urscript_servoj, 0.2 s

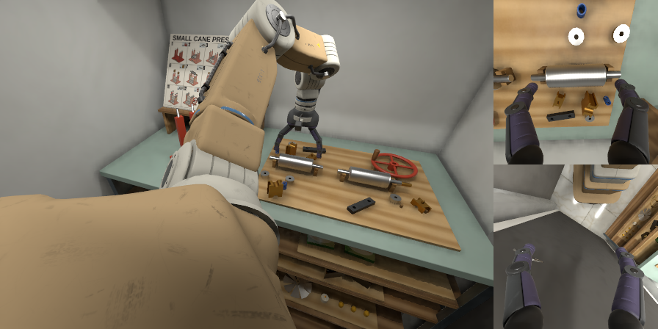R joints 161 17 -126 96 -77 61 65, 347 -216 298, 0 0 -100, 0 100 0, 126, tips 0 -74 146, 0 74 147. L joints -29 126 -5 69 -60 42 60, 316 659 90, 0 0 -100, -87 50 0, 125, tips 0 72 146, 0 -70 146. Torso joints 395. Base. Head 80 36. Camera 47 88 479, 14 79 -59, 99 -17 0
servoj([2.8056, 0.2969, -2.2076, 1.6803, -1.3400, 1.0694, 1.1322]) # right
rq_move(0) # right
set_thumb([0.000, -0.074, 0.146]) # right
set_index([0.000, 0.074, 0.147]) # right
servoj([-0.5023, 2.1910, -0.0939, 1.1960, -1.0451, 0.7383, 1.0417]) # left
rq_move(1) # left
set_thumb([0.000, 0.072, 0.146]) # left
set_index([0.000, -0.070, 0.146]) # left
set_torso([0.395])
set_base([0.000, 0.000, 0.0000])
set_head([1.3989, 0.6316])

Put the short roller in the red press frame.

servoj([2.8061, 0.2978, -2.2077, 1.6812, -1.3402, 1.0692, 1.1320]) # right
servoj([-0.5202, 2.1614, -0.0789, 1.2139, -1.0225, 0.6980, 1.0599]) # left
rq_move(0) # left
set_index([0.000, -0.071, 0.146]) # left
set_base([0.000, 0.000, 0.0002])
